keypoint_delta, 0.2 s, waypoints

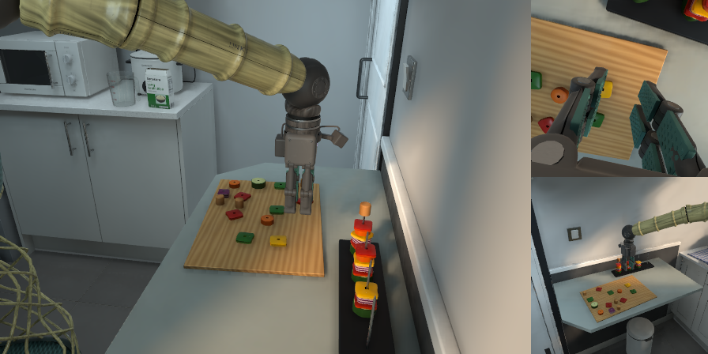R 70 394 730, 0 100 0, -16 0 -99, 39. Camera 525, 0 43 90, 100 -1 0

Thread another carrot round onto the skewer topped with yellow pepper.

R477524541500501500500501500
